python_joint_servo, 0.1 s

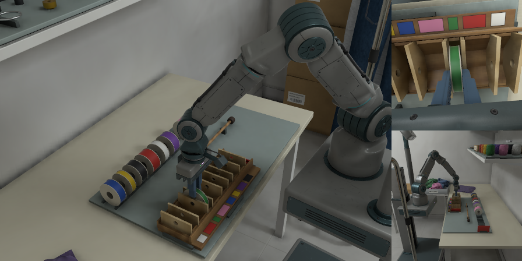R joints -69 37 -30 113 30 38 15, 384 336 103, 0 0 -100, -10 100 0, 15. Torso joints 511. Base. Camera -146 1001 897, 51 -65 -57, -79 -61 -2
arm.servo_j([-1.213, 0.648, -0.520, 1.970, 0.519, 0.655, 0.261])
arm.gripper.move(0.015)
torso.move(0.511)
base.move(0.000, 0.000, 0.000)

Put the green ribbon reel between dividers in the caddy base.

arm.servo_j([-1.211, 0.655, -0.517, 1.970, 0.526, 0.649, 0.254])
arm.gripper.move(0.009)
